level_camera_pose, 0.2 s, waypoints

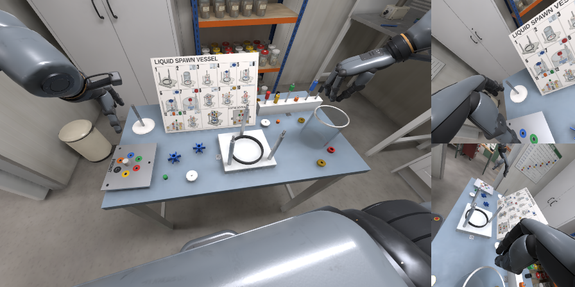R 373 292 397, -1 100 0, -96 0 30, 3, tips 17 34 124, 24 51 124, 6 54 125, -13 52 121. L -292 311 334, 1 100 0, 38 0 -92, 96, tips 17 13 122, 29 -106 123, 6 -107 125, -18 -107 121. Base. Head -15 54. Camera 533, 0 81 59, 100 0 0
R593573349499600500404500530003t500500500i500500500m500500500r500500500 L427578334501600500538500408096t500500500i500500500m500500500r500500500 B500500500 E500500

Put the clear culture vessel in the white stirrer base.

R594570350499600500405500530023t500491500i502518501m500514500r499515500
